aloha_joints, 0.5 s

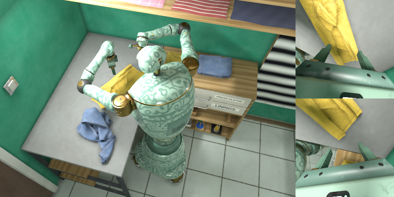R joints 106 37 -90 116 -121 109 -24, 443 -125 160, 2 2 -100, 93 -37 2, 83. L joints 88 26 -66 100 135 -138 12, 492 100 165, -2 -3 -100, 93 -37 0, 83. Torso joints 259. Base. Camera -584 497 1501, 46 -29 -84, -56 -83 -2
[1.533, 0.451, -1.154, 1.752, 2.363, -2.416, 0.208, 0.75, 1.859, 0.644, -1.576, 2.023, -2.111, 1.899, -0.420, 0.75, 0.259, 0.000, 0.000, 0.000]

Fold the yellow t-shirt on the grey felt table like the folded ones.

[1.417, 0.234, -1.102, 1.540, 2.165, -2.446, -0.185, 0.62, 1.737, 0.624, -1.563, 2.072, -2.226, 1.881, 0.001, 0.63, 0.260, 0.000, 0.000, -0.001]
